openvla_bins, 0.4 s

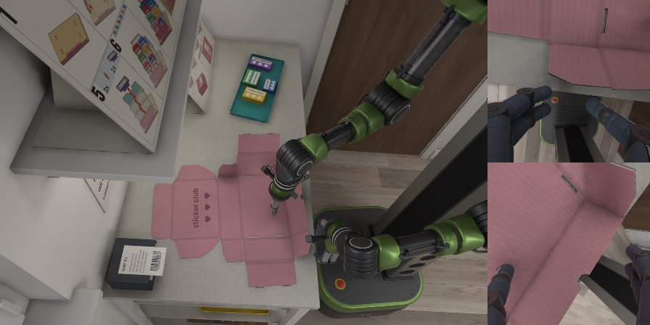R 140 94 1105, 25 22 94, 63 -78 2, 126, tips 0 -75 146, 12 74 146, -12 74 146. L 221 239 1036, -18 40 90, -5 -92 40, 40, tips 0 29 145, 12 -28 146, -12 -28 147. Base. Camera 1823, 7 -55 -83

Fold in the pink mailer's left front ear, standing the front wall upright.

132 131 142 128 128 128 255 128 128 128 128 128 128 128 128 128 128 128 128 128 128 128 82 128 128 128 128 128 128 128 128 128 128 128 128
